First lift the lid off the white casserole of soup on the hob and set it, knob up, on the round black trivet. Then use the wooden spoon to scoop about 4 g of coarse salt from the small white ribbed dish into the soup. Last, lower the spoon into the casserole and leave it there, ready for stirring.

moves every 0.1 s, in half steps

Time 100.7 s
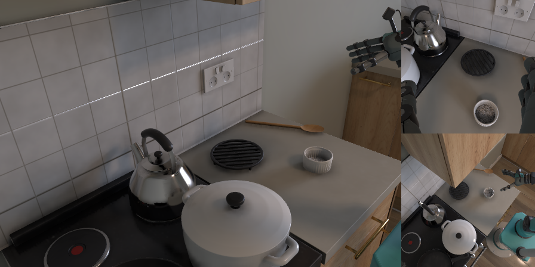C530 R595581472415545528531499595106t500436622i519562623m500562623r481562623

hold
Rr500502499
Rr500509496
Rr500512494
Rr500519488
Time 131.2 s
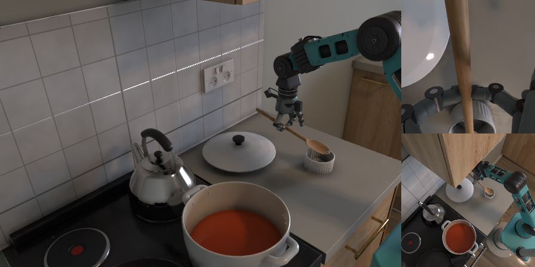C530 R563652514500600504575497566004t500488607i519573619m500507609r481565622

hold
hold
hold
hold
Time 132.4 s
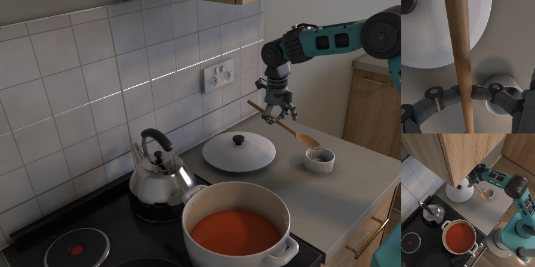C530 R551636499501600502582498558004t500488607i519573619m500507609r481565622

R445456431503512503500
R445462428501512504500
R445472428500512503500
R443478427500512503500
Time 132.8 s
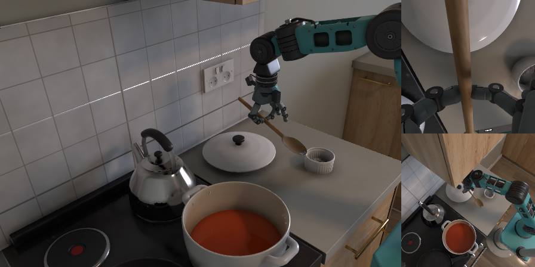C530 R539628484499600503587499550004t500488607i519573619m500507609r481565622

R442486426500512503500
R444492424500512503500
R444500424500512503500
R444504424501514504500
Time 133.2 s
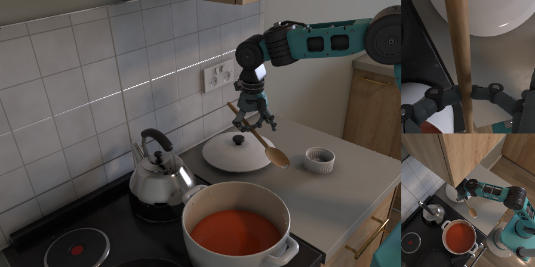C530 R527627468497600503591501542004t500488607i519573619m500507609r481565622

R446502424504514507500
R455494427508512512500
R475480441518510519500
R497466456530510527500
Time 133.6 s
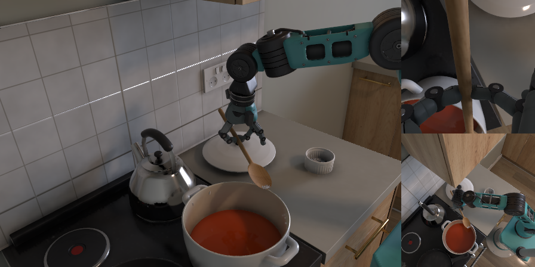C530 R518625453490599511594506534004t500488607i519573619m500507609r481565622

R514460462537510531500
R520460463540510531500
R526464460540510531500
R527468456540510531500
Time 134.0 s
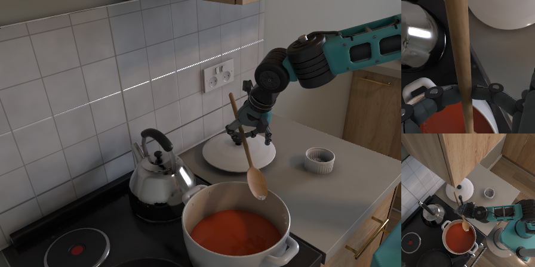C530 R521617446470588538593519530004t500488607i519573619m500507609r481565622

R529472452540510531500
R529476449540508531500
R528482447537508528500
R526486451533508527500
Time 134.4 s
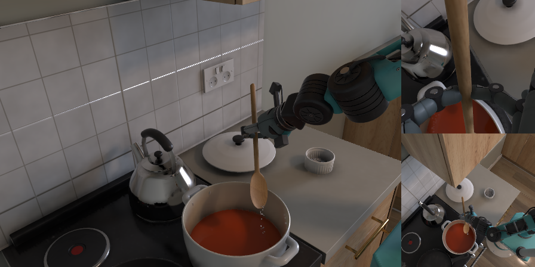C530 R527612435456565562590531531004t500488607i519573619m500507609r481565622

R520492463525506521500
R512492475518504513500
R502482493508502500500
R494464511503502489500
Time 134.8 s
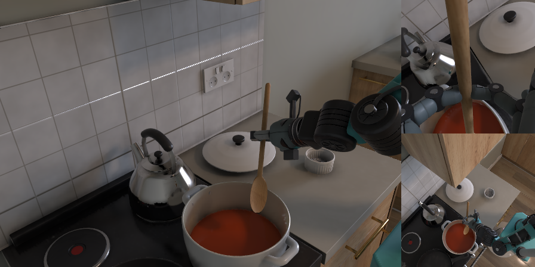C530 R529610430452552571587536533004t500488607i519573619m500507609r481565622

R503452538501506480500
R518452554502510479500
R542468572501516483500
R561488580502520487500
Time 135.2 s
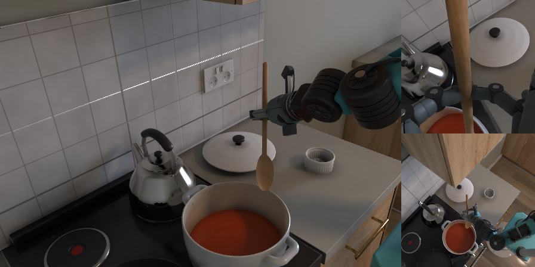C530 R533600440465557574594523527004t500488607i519573619m500507609r481565622

R570496585503522492500
R570498585503520492500
R572498586500522492500
R570502585502522490500
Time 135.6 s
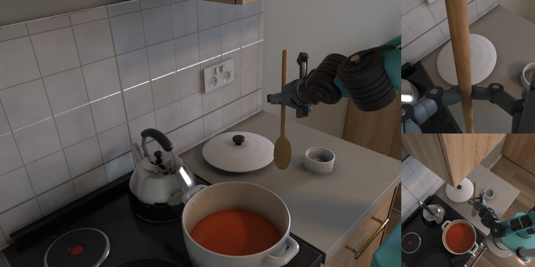C530 R546600456478557579597517515004t500488607i519573619m500507609r481565622

R570508585502522490500
R569514583500522492500
R569522583500522492500
R569528581500524492500
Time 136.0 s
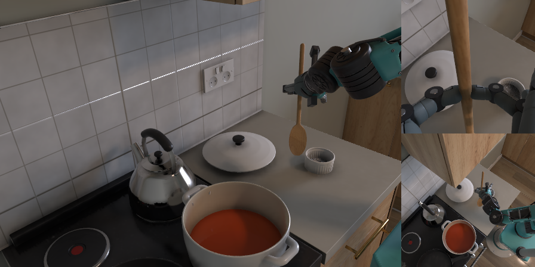C530 R563602476496558581599510497004t500488607i519573619m500507609r481565622

R569534581500524492500
R566540580500522492500
R563546578499522490500
R562550576498522491500
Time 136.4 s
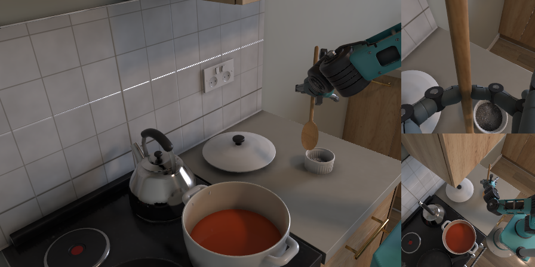C530 R578611493514558580598503481004t500488607i519573619m500507609r481565622

R558552569499520493500
R550548560499518493500
R538538544499514496500
R524526529499510499500
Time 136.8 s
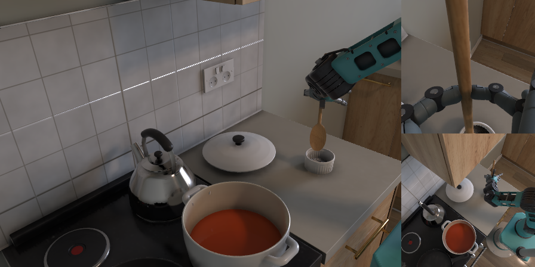C530 R588621506527558577595499468004t500488607i519573619m500507609r481565622

R512512513
hold
R500500500
hold
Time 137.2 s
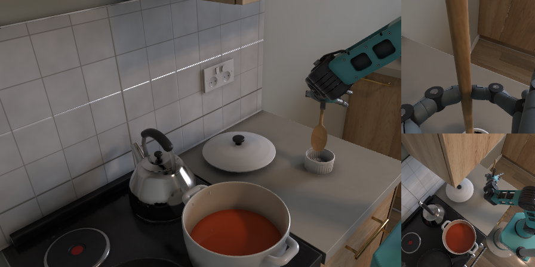C530 R590622508528558576594499466004t500488607i519573619m500507609r481565622

R500502500
R500516503
R500534506499498499500
R500548506
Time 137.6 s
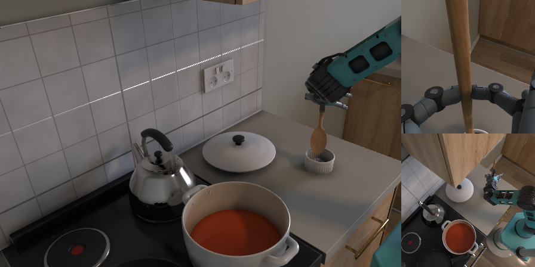C530 R590626508528558576594498467004t500488607i519573619m500507609r481565622

R500552506500498500500
R500546503
R500534500499500501500
R500520489496500501500
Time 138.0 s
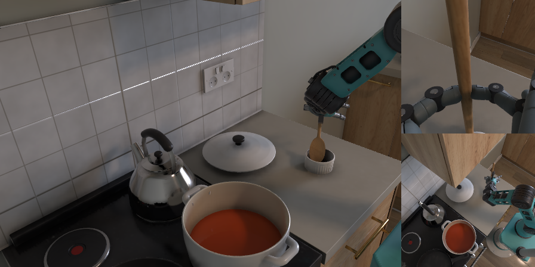C530 R590634509527558576595498468004t500488607i519573619m500507609r481565622

R499510479
R497500467503500500500
R493494460509500498500
R492490456512500495500
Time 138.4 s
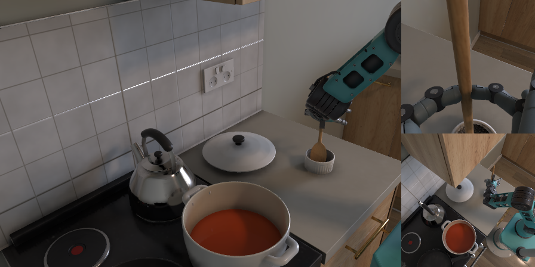C530 R589636503528557577595498468004t500488607i519573619m500507609r481565622

R492492461512500495500
R498502489499500501500
R508516517481500506500
R513526534468500510500
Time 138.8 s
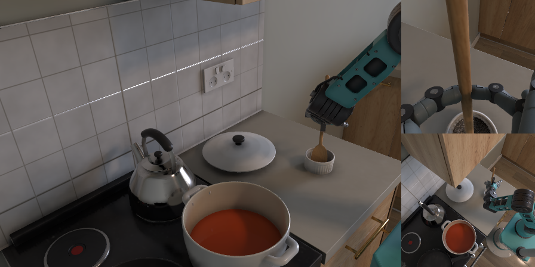C530 R589635499528556578595498468004t500488607i519573619m500507609r481565622

R513532537464500511500
R513534537464500511500
R511536536464500511500
R510538532463500513500
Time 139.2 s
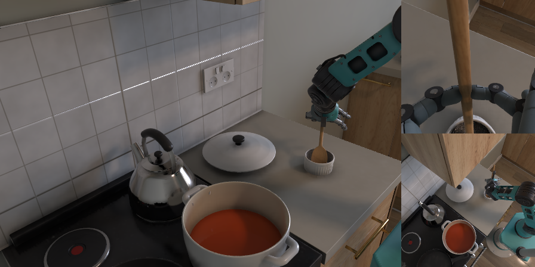C530 R591643508522578559595497468004t500488607i519573619m500507609r481565622

R510536529466500513500
R508526520470500512500
R504516513474500510500
R502510509477500508500
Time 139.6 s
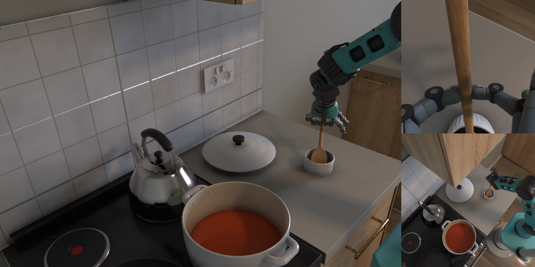C530 R593649512515590540595498469004t500488607i519573619m500507609r481565622

R502506509479500506500
R502506509477500508500
R504508513476500509500
R505512517473500509500
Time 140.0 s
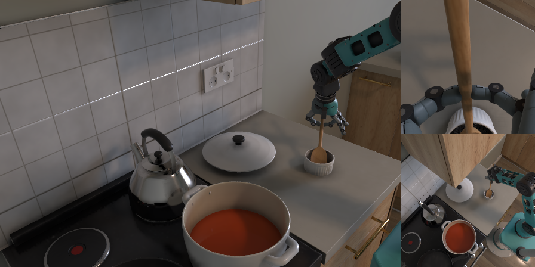C530 R594651514510596525595498469004t500488607i519573619m500507609r481565622

R505514520473500509500
R506512519476500509500
R506506516478500509500
R505496512484500506500
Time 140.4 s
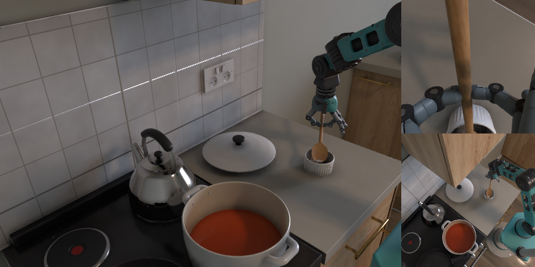C530 R595653517504600507595498470004t500488607i519573619m500507609r481565622

R502488509490500504500
R501490504
R500496503
hold
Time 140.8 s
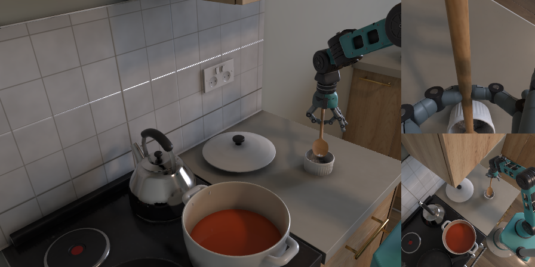C530 R595652518503600503595498470004t500488607i519573619m500507609r481565622

hold
hold
hold
R496488498496500501500
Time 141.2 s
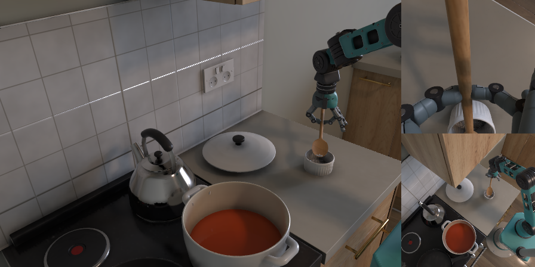C530 R595652518503600503595498470004t500488607i519573619m500507609r481565622

R489474494491498502500
R466462475493494501500
R441456454497488500500
R425450439500484500500
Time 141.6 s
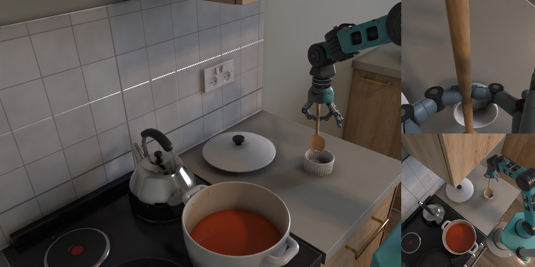C530 R590646514502600499596498473004t500488607i519573619m500507609r481565622

R422450436500484500500
R419452433500482500500
R418456432501482501500
R418460432501482501500
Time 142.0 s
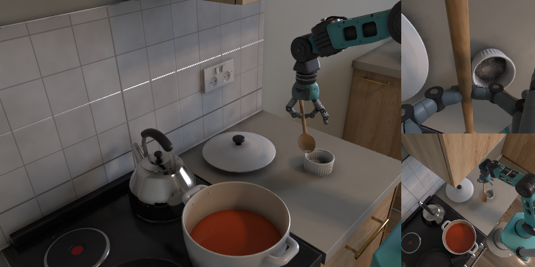C530 R571635499502600500599498487004t500488607i519573619m500507609r481565622

R416466430500484500500
R415472429500484500500
R412478426500484500500
R414488424500482500500
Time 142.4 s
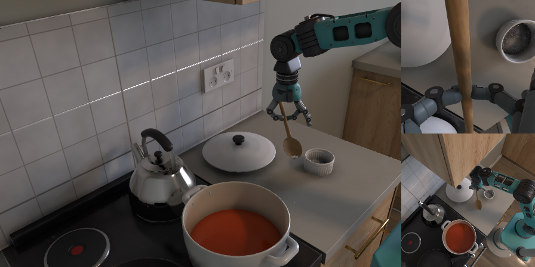C530 R553628484502600501600498498004t500488607i519573619m500507609r481565622

R414494424501482501500
R415500423501484501500m500475477
R417504422501484501500
R417504422501484501500
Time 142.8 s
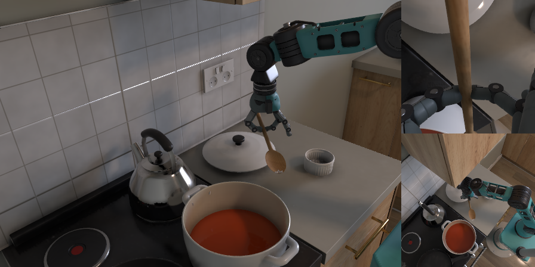C530 R538628470502600502600498509004t500488607i519573619m500507609r481565622

R422498422506486503500
R447486434519494512500
R477468445532500522500
R502458455540506528500
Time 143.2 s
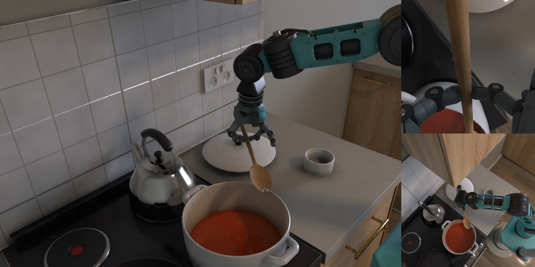C530 R524626455496599512599502516004t500488607i519573619m500507609r481565622

R513460458543508529500
R521462458544508527500
R523468454544508527500
R525472447543510529500
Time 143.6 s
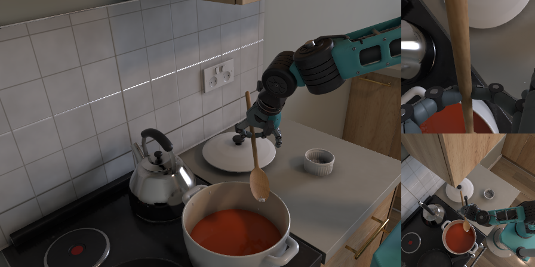C530 R527617445476586545597520514004t500488607i519573619m500507609r481565622

R525476444543510529500
R523482446540508526500
R520486448536506524500
R517492460528506518500
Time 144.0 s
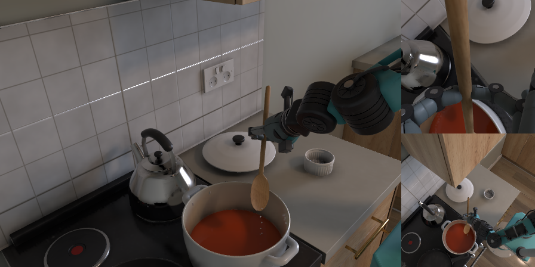C530 R532613434464564568593534516004t500488607i519573619m500507609r481565622

R511492474518504511500
R502480493510502499500
R497462511503502489500
R507450534499508482500
